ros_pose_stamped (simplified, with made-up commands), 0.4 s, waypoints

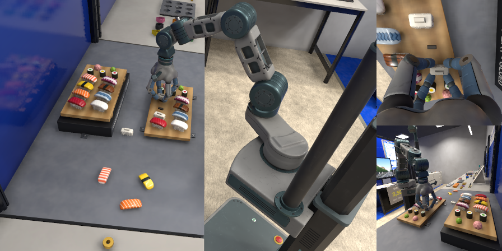R 605 63 860, -4 4 -100, 92 -38 -5, 35, tips 0 -26 157, 27 0 157, 0 27 157, -28 0 157. Base. Camera -125 830 1660, 44 -60 -67, -72 -68 13
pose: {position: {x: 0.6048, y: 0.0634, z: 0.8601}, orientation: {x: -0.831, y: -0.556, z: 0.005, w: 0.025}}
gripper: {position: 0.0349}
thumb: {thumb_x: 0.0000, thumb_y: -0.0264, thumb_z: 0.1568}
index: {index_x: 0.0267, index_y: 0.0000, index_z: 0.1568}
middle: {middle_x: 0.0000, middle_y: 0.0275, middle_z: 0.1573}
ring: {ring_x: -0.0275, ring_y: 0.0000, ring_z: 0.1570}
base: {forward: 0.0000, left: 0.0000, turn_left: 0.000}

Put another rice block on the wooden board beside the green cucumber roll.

pose: {position: {x: 0.6025, y: 0.0633, z: 0.8564}, orientation: {x: -0.830, y: -0.557, z: 0.006, w: 0.024}}
gripper: {position: 0.0201}
thumb: {thumb_x: 0.0000, thumb_y: -0.0191, thumb_z: 0.1535}
index: {index_x: 0.0158, index_y: 0.0000, index_z: 0.1522}
middle: {middle_x: 0.0000, middle_y: 0.0152, middle_z: 0.1523}
ring: {ring_x: -0.0153, ring_y: 0.0000, ring_z: 0.1519}
